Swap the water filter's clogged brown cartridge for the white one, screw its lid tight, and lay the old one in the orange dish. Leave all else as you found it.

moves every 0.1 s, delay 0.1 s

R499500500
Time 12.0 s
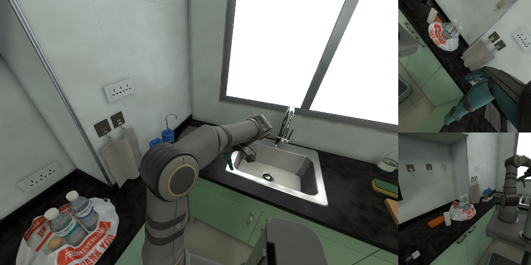C536 R517618353500600500404500528081t513490603i518589604m503590605e484562299 E426535

E509501
E532505
E566510
E601516
E629520
E645522
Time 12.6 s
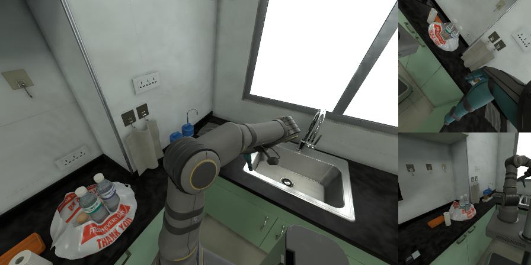C538 R541618347500600500411500546081t513490603i518589604m503590605e498562300 E437537

R499499501 E646522
E632520
E604516
E566510
hold
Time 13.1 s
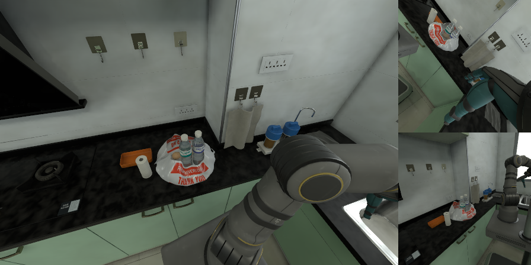C544 R607615292500600500461500592081t513490603i518589604m503590605e544559284 E477543

hold
hold
hold
hold
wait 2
B501491501
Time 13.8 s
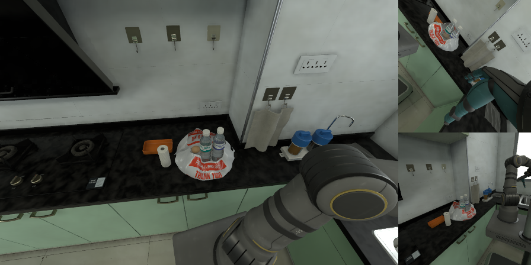C545 R614615279500600500472500596081t513490603i518589604m503590605e550559278 E484544

B502477504
B502462506
B502458506
B502465505
B502481503
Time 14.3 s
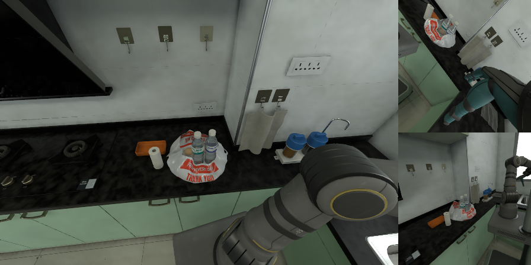C545 R614615279500600500472500596081t513490603i518589604m503590605e548559277 E484544

hold
hold
hold
hold
hold
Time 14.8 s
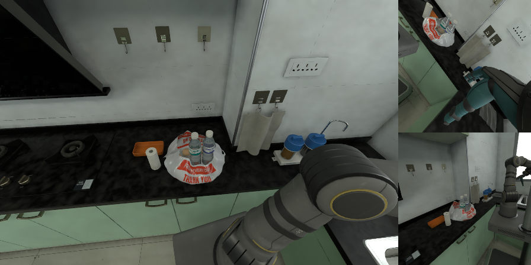C545 R614615279500600500472500596081t513490603i518589604m503590605e550559278 E484544

hold
R500501510500504500500
R501503522500508500500
R502506544500516500500
R503508563500523500500
R504510579500529500500
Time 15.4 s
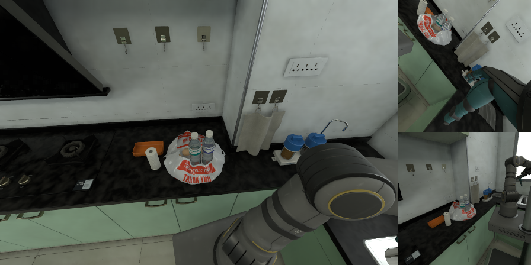C545 R615616284500600500479500598081t513490603i518589604m503590605e548558278 E484544

R505510588500531500500
R505511592500531500500
R505511594501530499500
R505511594501529499500
R505511594501527499500
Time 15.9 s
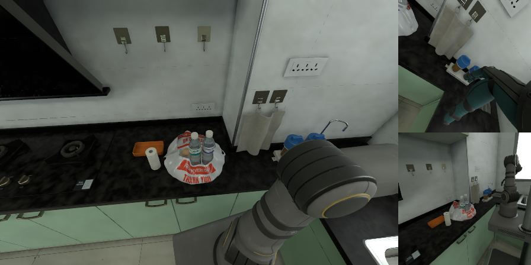C545 R617620314499600499516501599081t513490603i518589604m503590605e540556278 E484544

R505512594501526499500
R505514594501524499500
R505515594501522499500
R505515594501520499500
R506516592501519499500e502538565
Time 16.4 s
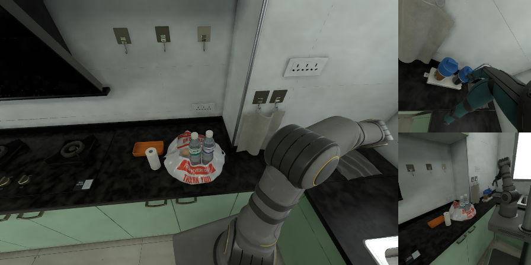C545 R619625349499600499548501588081t513490603i518589604m503590605e541560292 E484544

R505516588501517499500
R503514573500513499500
R502511555500509499500
R501507534
hold
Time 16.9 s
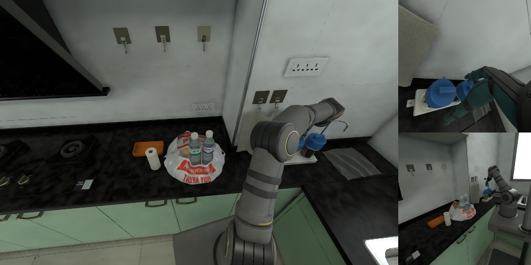C545 R621630379499600499565501576081t513490603i518589604m503590605e543574313 E484544

R500502507
hold
hold
hold
R498510500
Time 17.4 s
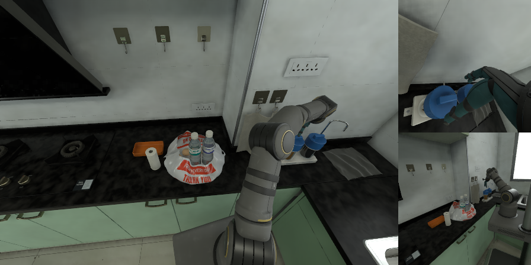C545 R621631383500600499566500575081t513490603i518589604m503590605e543577315 E484544

R496521499
R495536499
R496544499
R497544500
R499538500t500502501i500498501m500497500
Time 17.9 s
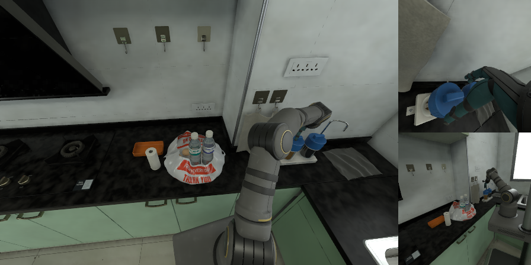C545 R620639383500600500566500575081t513490603i518589604m503590605e543578316 E484544

R499526500t500505501i500495501m500495500
Rm500495500
Rt500506500i500495500m500495500
Rt500506500i500500501m500495500
Rt500502500i500499500m500499500
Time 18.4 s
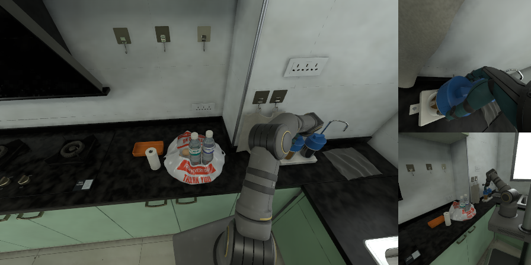C545 R620649383500600500566500575077t513495604i518584605m503585605e544580317 E484544

Rt500512502i500491502m500496501
Rt500524502i499481502m500491501
Rt501534499i499476501m500487500
R500500500501495500500
R500500500500487500500t501533498m500487500
R500500499500475500500
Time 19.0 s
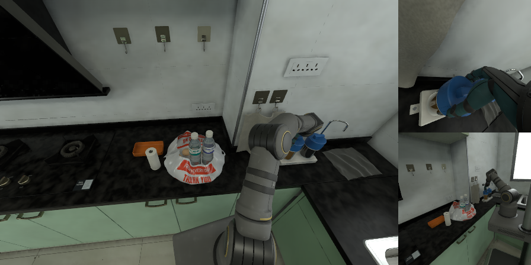C545 R620649383500600500566500575072t513498605i518582605m503583605e544580317 E484544

R499500500500463500500t499533498m501488500
R499500500500451500500t496532498
R499500500501444500500e544518489
R499500500501447500500
R500500500501455500500t497525500i500483502m502491500
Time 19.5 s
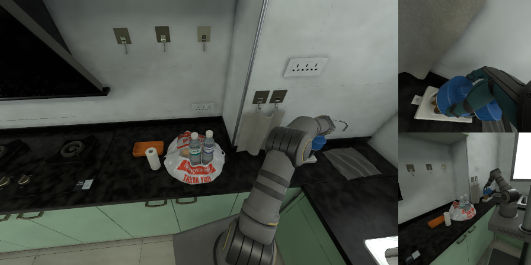C545 R620649383500600499526501596072t515498605i517582605m502583605e555580313 E484544

R500500500501470501500t501509501i499495501m500497500
R500500501t502500500i499501500m499501500
Rt502500500i499502500m499502500
R499500501500497500500t501500501i500502500m499502500
Rt500500501i500502500m500503500
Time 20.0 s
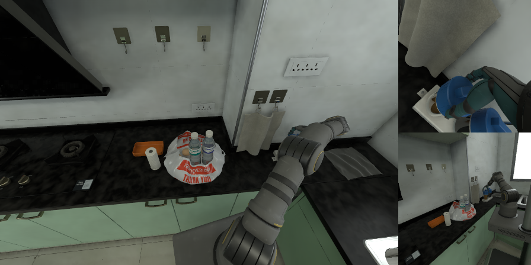C545 R620649382500600500486500599076t515495604i517584605m502584605e564587312 E484544

Rt500496499i500504499m500505500
Rt499496499m501504500
Rt498496498i501502499
Rt498497499m501501500
Rt498499500
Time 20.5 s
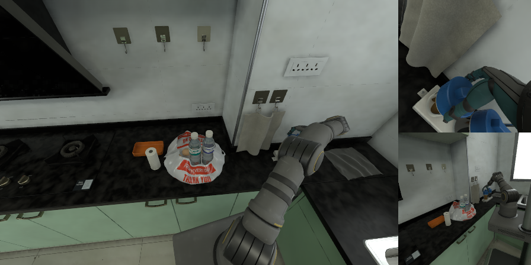C545 R620649382500600500485500599081t514490604i517588604m503589605e564588312 E484544

Rt499500500i500501500
hold
hold
hold
hold
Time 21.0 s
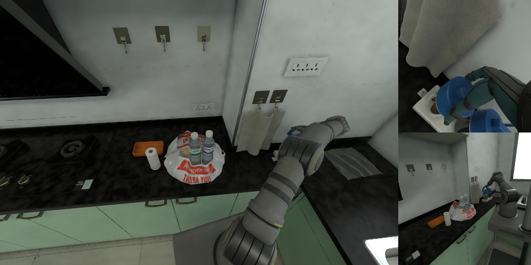C545 R620649382500600500485500599081t513489603i518589604m503589605e564588312 E484544

R500493500
R500488500
R500483500
R498483496
R490487477
R481493455
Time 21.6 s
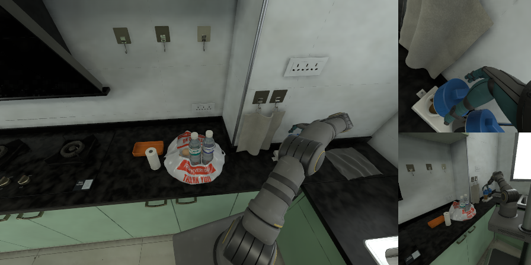C545 R620645382500600500485500599081t513489603i518589604m503589605e564587311 E484544

R482498447500502500500
R490500452500504500500
R507501465499506500500
R521500477499507501500
R530500491499508501500
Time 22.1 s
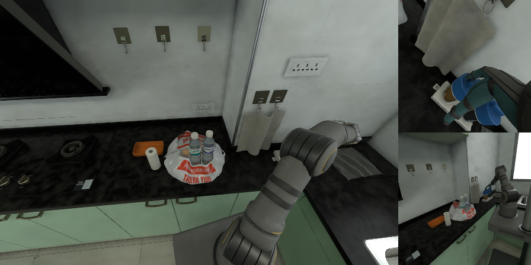C545 R616644366500600501489499599081t513489603i518589604m504593605e558573303 E484544

R532499505499509500500m499495501
R527499519500510500500
R517499528500510500500m498499500
R502500532500510500500
R487499533500509500500m499501499
